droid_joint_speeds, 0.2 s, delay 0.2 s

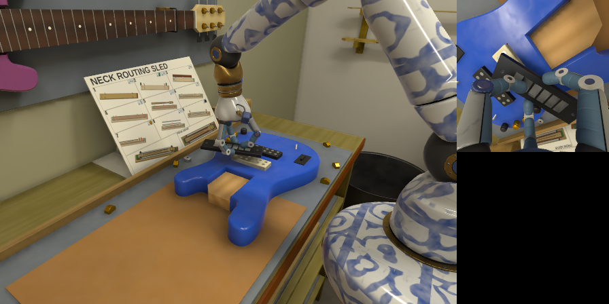R joints 4 33 -2 95 -4 60 -27, 518 -64 99, -13 -6 -99, 91 40 -14, 37, tips 0 -18 130, 29 8 135, -29 7 135. Torso joints 591. Base. Camera 139 558 459, 49 -75 -45, -83 -56 3

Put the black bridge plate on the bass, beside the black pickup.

[0.43, 0.12, -0.21, -0.19, 0.13, 0.14, -0.01, 0.85, 0.000, 0.000, 0.000, 0.000, 0.000, 0.000, 0.000, 0.000, 0.000, 0.000, 0.000, 0.000, 0.00]
